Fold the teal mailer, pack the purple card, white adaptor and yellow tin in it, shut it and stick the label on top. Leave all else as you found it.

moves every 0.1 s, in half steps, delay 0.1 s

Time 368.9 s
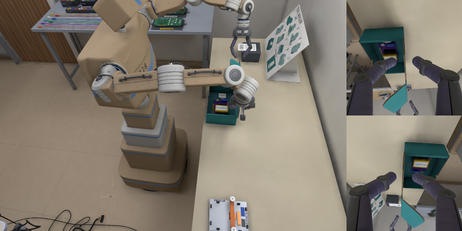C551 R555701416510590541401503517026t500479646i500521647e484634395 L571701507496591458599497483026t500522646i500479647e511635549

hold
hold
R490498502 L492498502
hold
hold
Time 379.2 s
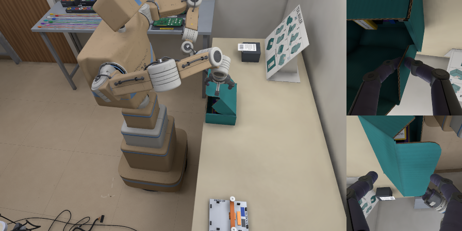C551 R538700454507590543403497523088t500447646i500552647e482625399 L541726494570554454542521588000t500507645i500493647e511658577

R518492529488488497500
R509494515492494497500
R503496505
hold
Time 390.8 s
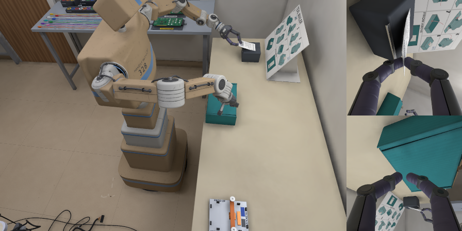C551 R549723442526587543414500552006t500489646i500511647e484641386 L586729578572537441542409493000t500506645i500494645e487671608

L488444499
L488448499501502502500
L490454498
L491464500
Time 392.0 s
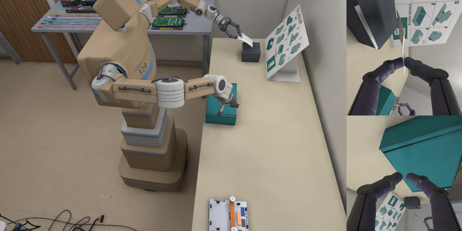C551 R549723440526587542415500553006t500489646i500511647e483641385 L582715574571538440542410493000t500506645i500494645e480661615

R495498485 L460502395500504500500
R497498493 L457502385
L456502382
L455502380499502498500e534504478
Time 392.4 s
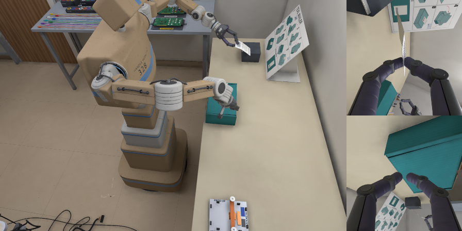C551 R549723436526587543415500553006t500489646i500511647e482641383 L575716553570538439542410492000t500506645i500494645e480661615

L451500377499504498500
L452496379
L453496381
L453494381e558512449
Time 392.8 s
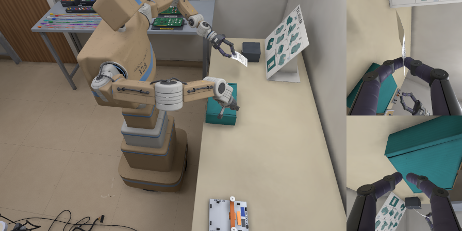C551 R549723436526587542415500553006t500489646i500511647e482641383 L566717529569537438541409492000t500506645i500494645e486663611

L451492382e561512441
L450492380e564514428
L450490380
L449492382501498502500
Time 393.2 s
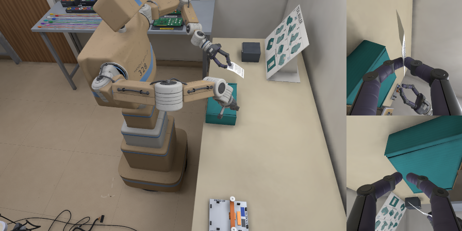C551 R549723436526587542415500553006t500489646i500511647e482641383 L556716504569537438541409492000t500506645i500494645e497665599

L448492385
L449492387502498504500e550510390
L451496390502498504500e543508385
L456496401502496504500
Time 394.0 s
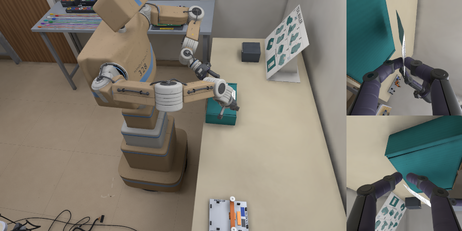C551 R549723436526587543415500553006t500489646i500511647e482641383 L538715462569541440546412492000t500506645i500494645e512674561

L498498501
hold
hold
hold
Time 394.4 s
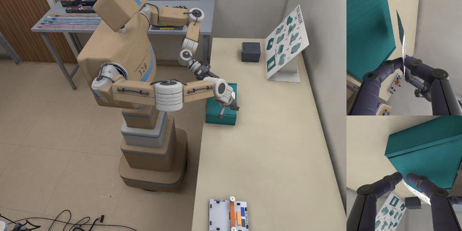C551 R549723436526587543415500553006t500489646i500511647e482641383 L538715462569541440546412492000t500506645i500494645e512674560

L497500504
R499496503 L498500505
L498500505
R497496504
L498498501
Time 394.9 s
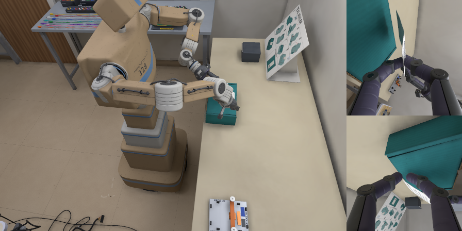C551 R549723436526587543415500553006t500489646i500511647e482641383 L538716462569541440546412492000t500506645i500494645e512673561

hold
L498500501
L498506501
L500514500
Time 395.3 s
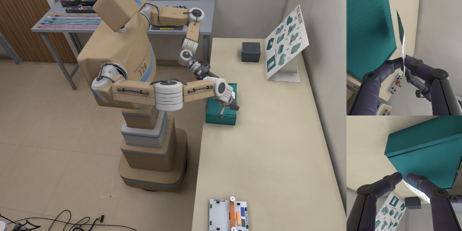C551 R549723436526587543415500553006t500489646i500511647e482641383 L538716462569541440546412492000t500506645i500494645e512673561

L502522499
R497498504 L502526499
R500502515 L496528500501498502500
R503506530 L490528502502498508500e496516497
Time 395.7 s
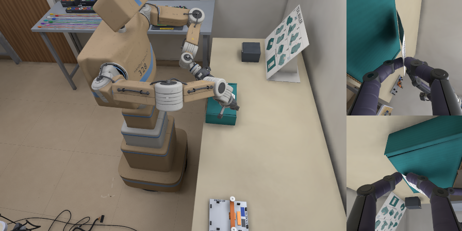C551 R549723437526587543415500553006t500489646i500511647e482641383 L539721462569542440546412492000t500506645i500494645e513673559

R503508545 L484526503502500519500e491532513
R505510553 L482522504503500525500
R506514555 L486520504505500529500
R505518548 L490518502506500528500
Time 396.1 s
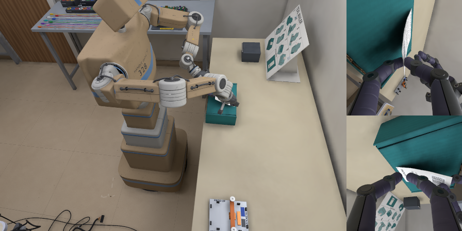C551 R551726446526587543415500552006t500489646i500511647e485643389 L536727462563551442557419491000t500506645i500494645e511678560

R503518539 L495514503506500526500
R503520530 L495510503505500520500
R500522524
R500522518
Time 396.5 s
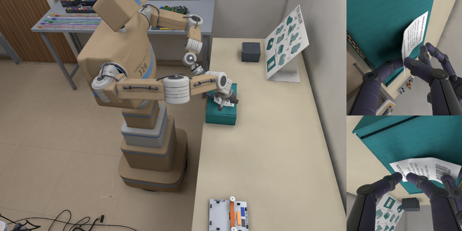C551 R552730453526587543415500553006t500489646i500511647e488646395 L535730463554562443570429489000t500506645i500494645e510682559

R498518510
R499514503 L498496501t500492496i500510495
R498512501 L500492500t500498499i500503499
R496512500 L500488500t500502500i500499500
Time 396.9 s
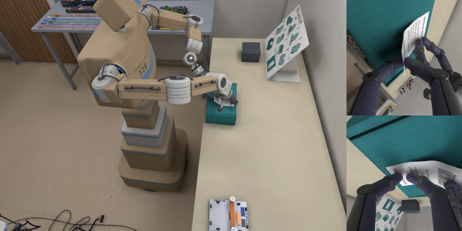C551 R552734455526586543415500553005t500489646i500511647e489649397 L535730463554562444570429488000t500506645i500494646e510682559

Lt500504500i500496500
R496510500 Lt500506500i500494500
Lt500507500i500492500
Rt500498501i500499500 L498496501t500505501i500492501
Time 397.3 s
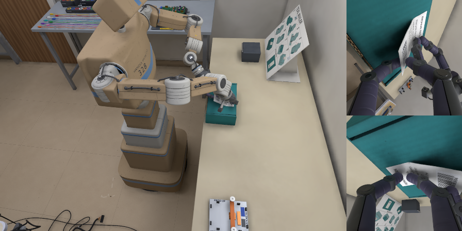C551 R552734455527586543415501553005t500490645i500511647e489650397 L535729463554563444570429488007t500512645i500489646e510681558

Li500494501
Li500495500
Rt500498502 Li500497500
Lt500501500i500496500
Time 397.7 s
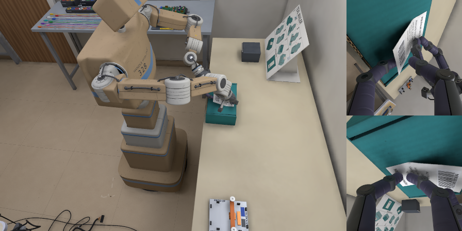C551 R552734455527586543415501553005t500490645i500511647e489650397 L535729463554563444570429488015t500515646i500483647e510681558

Rt500497502 L490496502496504500500
Ri500498500 L484494503493506499500t500503500i500497500
Rt500496502 L477496507488510499500t500502500
Rt500495502 L470496507487514500500
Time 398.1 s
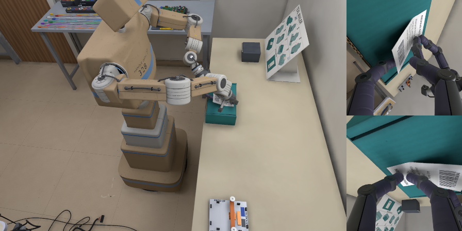C551 R552734455527586543415500552002t500492645i500511646e489650397 L534729463553560439569428489019t500517646i500482647e510682563

Rt500494503 L468496508484518499500i500498499
Rt500493503 L472496506486516498500i500499499
Rt500492503i500501500 L477498507488514497500
L480498505490512498500i500500499
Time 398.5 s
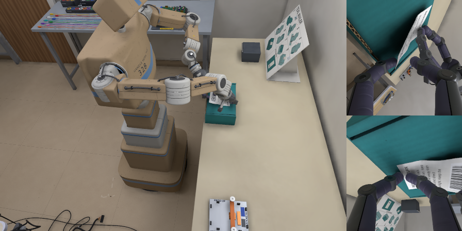C551 R552734455527586543415500552004t500490646i500511647e489650397 L529729464547553429567426489020t500518646i500481647e507685571

hold
Ri500499500
L495498498498500501500i500501500
Rt500493503i500499501
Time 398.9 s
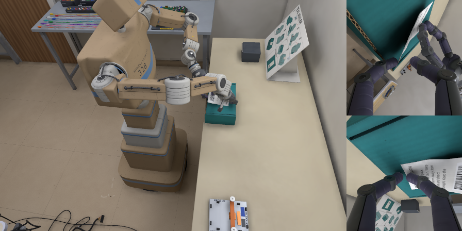C551 R552734455527586543415500552004t500490645i500511646e489650397 L528729464545551426566426489019t500518646i500482646e505686574

L496498500
Rt500492503
Rt500492503
R498508496 Lt500499500i500502500
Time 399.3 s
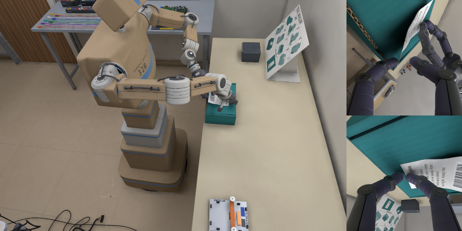C551 R552734455527586543415500552003t500490646i500510647e489650398 L528729464545551426566426489019t500518646i500482646e505687574

R498502496t500492503i500501501 Lt500496499i500504499
R497492495 Lt500497500i500503500
R494482483t500492503 L497500499t500496499i500505499
R491476471i500500499 L497500499t500497500i500502501
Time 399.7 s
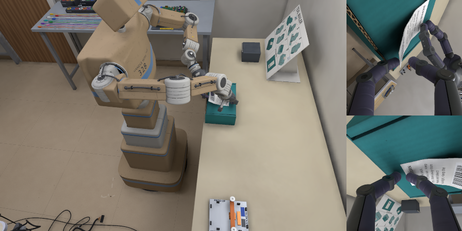C551 R552733455526587542415500552010t500485648i500511647e489650397 L528729464545551426566426489013t500515646i500485646e505687574

R485482458t500503498i500500499 L496502500t500499500i500501500
R483494450500498500500t500506497 L496502500t500494498i500508497
R486508456t500506498 L496502500t500496500i500504500
R491516471e497508488 L496502500i500503501
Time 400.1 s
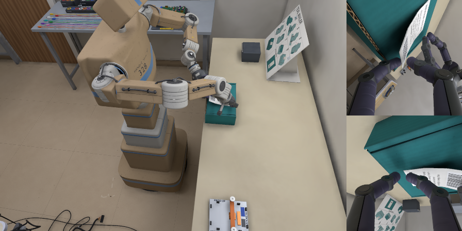C551 R550731446526587543415500552008t500486646i500510647e487647391 L528730464545551426566426489004t500510645i500490645e505687574

R494518487e501510497 Lt500498501i500501502
R497514495e503508501 L496500502t500497501i500503501
R497508499 Lt500496500i500505500
Lt500498499i500504498
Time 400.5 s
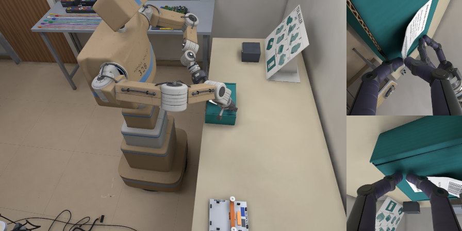C551 R550734443527586543415501552004t500490646i500511647e486648388 L527730464545551426566426489000t500507646i500492647e505688574

Lt500492496i500513494
Lt500487492i500521488
Rt500498501 Lt500485492i500523487
Lt500485492
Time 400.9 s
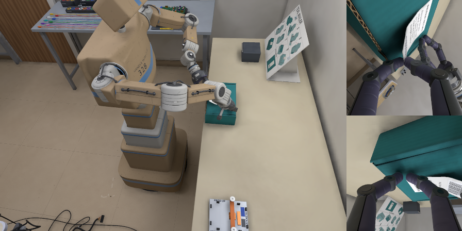C551 R550734443527586543415501552004t500490645i500511647e486648388 L527730464545551426566426489000t500506645i500494646e505688574

Lt500483491i500525485
R496498500t500497501 L498492501498500492500t500477486i500533478
R495488503501502502500 L503488501497500484500i500534477
R497480508501496502500 L509484500498500481500t500477486
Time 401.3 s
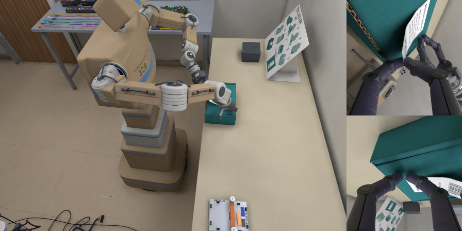C551 R550733443526586543415500552006t500488646i500511647e486648388 L528729464547548426562422490000t500505645i500494646e504689574

R501474517500484500500t500499500 L515486500497500484500
R506480522500472500500t500501500 L518492496498500496500
R507488525500466500500 L521502497501500511500
R508496527500462500500 L514508498503500516500
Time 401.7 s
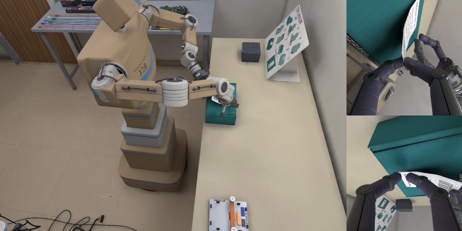C551 R550730447520586546409500541006t500488646i500511647e487646391 L531728464549545425559420490000t500505645i500495646e504690574

R506500528499460498500 L504512500503500516500
R504506527499470498500 L496508502502500510500
R501510526500480500500 L496502502
R500514520 L498498501501500502500
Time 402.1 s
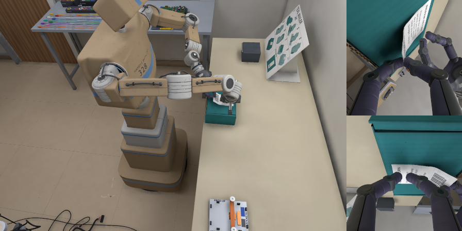C551 R552731453508587549401500516006t500488646i500511647e490650404 L533730464545550426566426489000t500505645i500495646e505687573

R498518510 Lt500481489i500528482
R497514504 L500494500t500493497i500512495
R496512500 L502488499t500501500i500499500
L504490498t500503500i500497500
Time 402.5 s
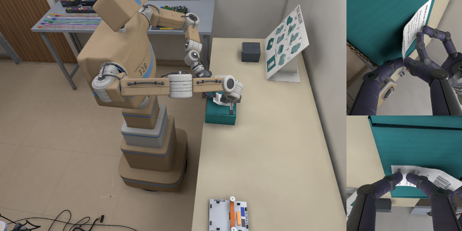C551 R553734454508586550401500515004t500490645i500511647e491653406 L533729464544551426566426489000t500506645i500494646e506686573

L502494499t500505500i500495500
Lt500508500i500492500
Rt500498501 Li500492501
Lt500504501i500492501
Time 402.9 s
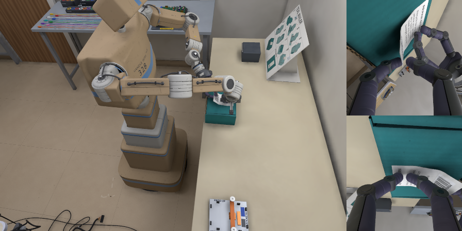C551 R553734454508586550401501515004t500490645i500511646e491653406 L533729464544551426566426489007t500512645i500488646e506686573

hold
Rt500497502
hold
hold
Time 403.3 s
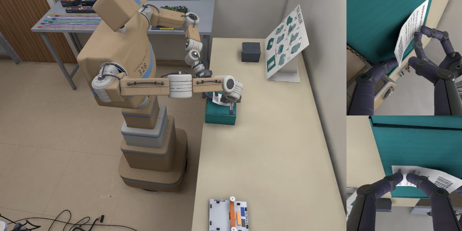C551 R553734454508586550401501515004t500490645i500511646e491653406 L533729464544551426566426489016t500515646i500483647e506686573

Rt500496502 L498496496
Li500501500
hold
Li500502500
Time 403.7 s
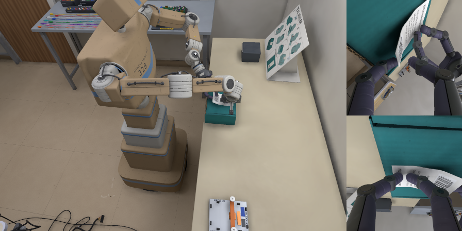C551 R553734454508586550401501515004t500490645i500511646e491653406 L533729463544551426566426489016t500515646i500483647e506686573

Rt500495502 Li500502500
Rt500492503i500502500 Li500502500
R489508501 Li500502500
Rt500488503i500505500
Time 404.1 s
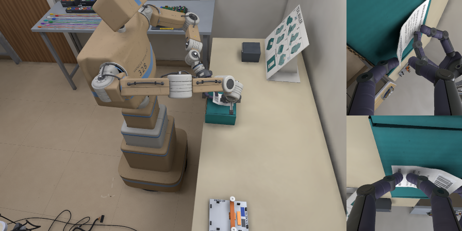C551 R553734454508586550401501515005t500489645i500511646e491653406 L533729463544551426566426489014t500515646i500485647e506686573

R487508501t500488502
R487508501t500486502i500505500
R489506501t500486502
R489506501t500484502i500506500
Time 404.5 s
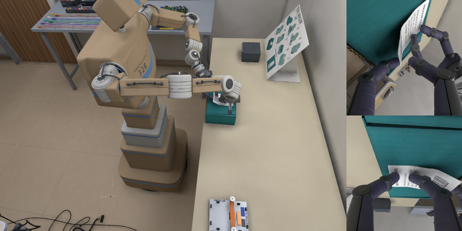C551 R551734455508586550401501515015t500483645i500515646e491652405 L533729463544551426566426489013t500515646i500486647e506686573

R489506501t500485502i500507501
R488506499t500484502i500510501
R488506499i500510501
R488508499t500487501i500513501 Li500501499
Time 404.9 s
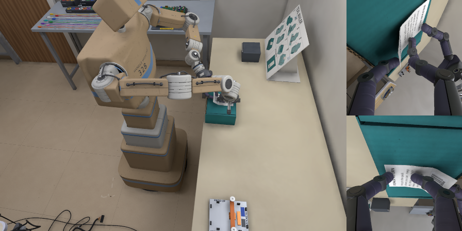C551 R550734455508586550401501515033t500472646i500521646e490651403 L533729463544551426566426489013t500515646i500485647e506686572

R488508499t500490501i500512501
R490508498t500489501i500513501
R490506498t500492501i500507501
Rt500503500i500495500
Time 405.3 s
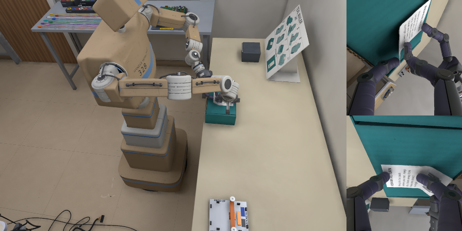C551 R549734455508586550401501515046t500467646i500529646e490651402 L534729463545551426566426489014t500515646i500485647e506686572

Rt500513498i500481496
R495506498t500522494i500469490 Li500502499
Rt500524492i500468487
Rt500495502i500513504
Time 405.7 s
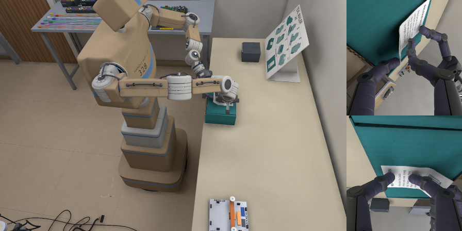C551 R548734455508586550401500515011t500481643i500509641e490651402 L533729463544551426566426489012t500515646i500486646e506686573

Rt500484506
Rt500482506
Rt500486504i500517504
Rt500489502i500513502
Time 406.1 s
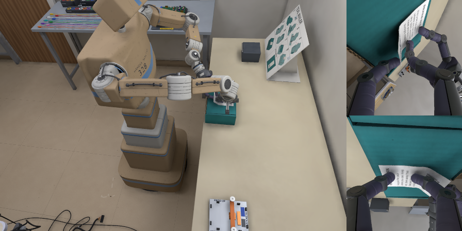C551 R548734455508586550401500515030t500475645i500522645e490650402 L534729463545551426566426489013t500515646i500486647e506686573

Rt500489502i500512502
Ri500510502 Lt500501500i500500499
Rt500491502i500507502 L496498500i500499500
L492498502t500502500i500497501
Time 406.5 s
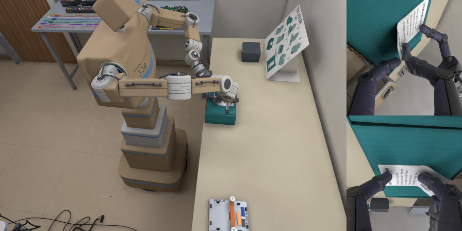C551 R548734455508586550401500515043t500471646i500531647e490650402 L533729463544551426566426489012t500515646i500486646e506686573

L486498502
Ri500501500 L482498504t500502500i500497501
Rt500493502i500499500 L481498502i500498500
L481498502
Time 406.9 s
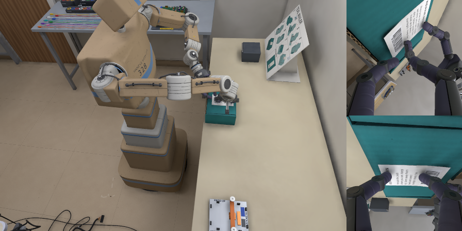C551 R548734455508586550401500515045t500471646i500532647e490650402 L530729464544551426566426489018t500517646i500483647e505687573

Ri500498500 L485498500t500501500
Ri500497499 L487498501
Rt500494501i500497499 L491498500
Ri500497499
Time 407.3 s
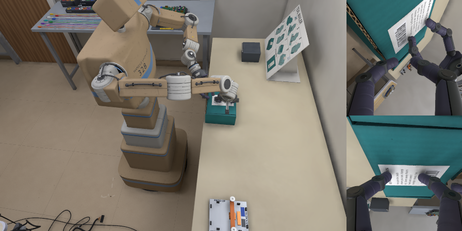C551 R548734455508586550401501515043t500471646i500530647e490650402 L528729464544551426566426489019t500518646i500482647e505687574

hold
hold
Ri500499500 L500490520t500510500i500490500
Rt500492501i500501500 L503480540t500520500i500480500
R495506498 L509472562
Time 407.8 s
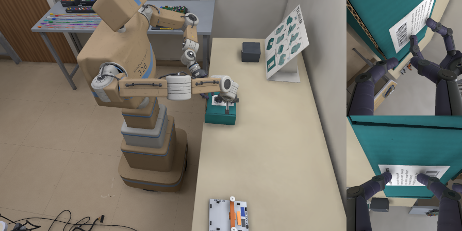C551 R548734455508586550401501515041t500471646i500529646e490650402 L528728465544551426566426489022t500520646i500481647e505687575

R493506499t500489501i500504500 L515468570
R491506500t500489501 L522466576
R491506500501502502500t500486501i500505500 L527466576e477452568
R491506500t500487501 L531464576
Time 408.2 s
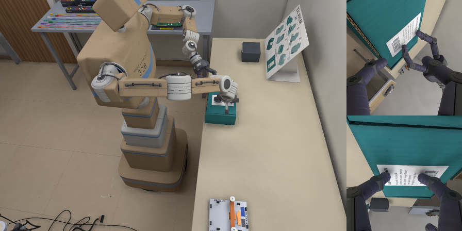C551 R547734455508586550401501515047t500468646i500531646e490650401 L531723479545551426566426489058t500538646i500463647e502680588

R493506499t500486501i500505500 L530464574
R493506499t500487501 L531464576
R493506499t500486500i500505500 L529468571
R490506498499502503500 L526472561
